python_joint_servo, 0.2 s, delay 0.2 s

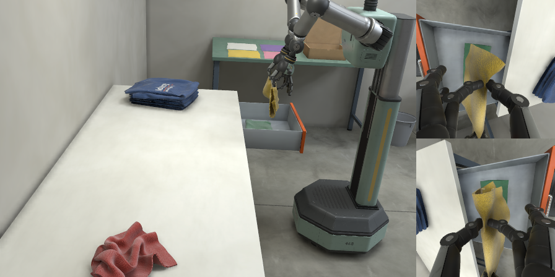R joints 110 22 -117 122 -67 -14 7, 491 -88 955, 33 -1 -94, -94 0 -33, 4, tips 0 -12 144, 23 77 145, 0 10 143, -23 87 142. L joints 116 17 -124 122 -59 -11 11, 493 80 958, 34 1 -94, 94 2 34, 2, tips 0 9 144, 23 -77 145, 0 -10 144, -23 -78 145. Torso joints 758. Base. Camera 810 2281 1625, 1 -91 -41, -100 -3 5
right.servo_j([1.913, 0.385, -2.041, 2.125, -1.168, -0.238, 0.122])
right.gripper.move(0.004)
right.move_thumb(0.000, -0.012, 0.144)
right.move_index(0.023, 0.077, 0.145)
right.move_middle(0.000, 0.010, 0.143)
right.move_ring(-0.023, 0.087, 0.142)
left.servo_j([2.027, 0.301, -2.164, 2.129, -1.038, -0.196, 0.191])
left.gripper.move(0.002)
left.move_thumb(0.000, 0.009, 0.144)
left.move_index(0.023, -0.077, 0.145)
left.move_middle(0.000, -0.010, 0.144)
left.move_ring(-0.023, -0.078, 0.145)
torso.move(0.758)
base.move(0.000, 0.000, 0.000)

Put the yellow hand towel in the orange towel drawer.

right.servo_j([1.812, 0.374, -2.099, 2.078, -1.115, -0.336, 0.088])
right.gripper.move(0.000)
right.move_thumb(0.000, 0.013, 0.130)
right.move_middle(0.000, -0.022, 0.123)
right.move_ring(-0.023, 0.089, 0.140)
left.servo_j([1.925, 0.255, -2.226, 2.066, -0.977, -0.281, 0.159])
left.gripper.move(0.000)
left.move_thumb(0.000, -0.015, 0.130)
left.move_index(0.023, -0.078, 0.144)
left.move_middle(0.000, 0.022, 0.124)
torso.move(0.760)
